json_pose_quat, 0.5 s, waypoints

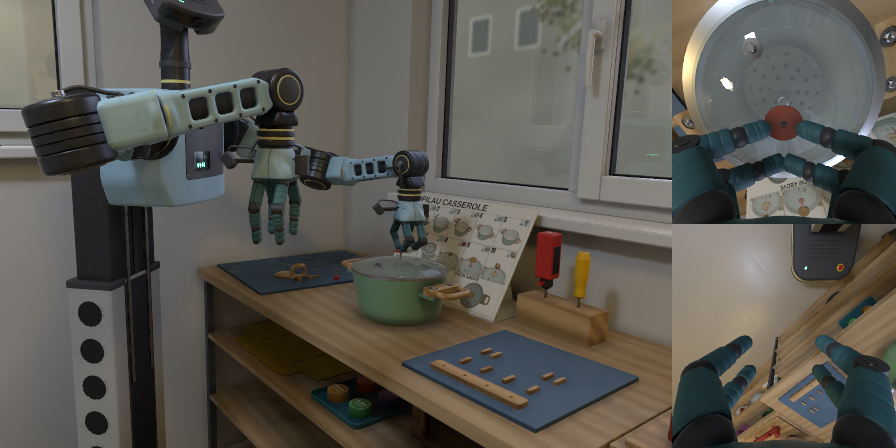R 354 -279 289, 0 0 -100, 0 100 0, 65, tips 19 -41 131, 19 40 131, -19 40 131, -19 -40 131. L 547 210 156, 0 0 -100, -39 92 0, 21, tips 19 18 109, 19 -19 109, -19 -6 108, -19 6 108. Base. Camera 602 -1122 446, -17 97 -16, 98 18 1
{"right": {"position": [0.354, -0.279, 0.289], "rotation": [0.001, 0.001, -1.000, 0.001], "gripper": 0.065, "thumb": [0.019, -0.041, 0.131], "index": [0.019, 0.040, 0.131], "middle": [-0.019, 0.040, 0.131], "ring": [-0.019, -0.040, 0.131]}, "left": {"position": [0.547, 0.210, 0.156], "rotation": [0.001, 0.196, -0.981, 0.002], "gripper": 0.021, "thumb": [0.019, 0.018, 0.109], "index": [0.019, -0.019, 0.109], "middle": [-0.019, -0.006, 0.108], "ring": [-0.019, 0.006, 0.108]}, "base": [0.000, 0.000, 0.000]}

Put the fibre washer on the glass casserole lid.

{"right": {"position": [0.355, -0.278, 0.289], "rotation": [0.002, 0.001, -1.000, -0.001], "index": [0.019, 0.041, 0.131], "middle": [-0.019, 0.041, 0.131]}, "left": {"position": [0.547, 0.210, 0.149], "gripper": 0.007, "thumb": [0.019, 0.014, 0.107], "index": [0.019, -0.013, 0.105], "middle": [-0.019, -0.003, 0.106], "ring": [-0.019, 0.003, 0.106]}, "base": [0.000, 0.000, -0.001]}
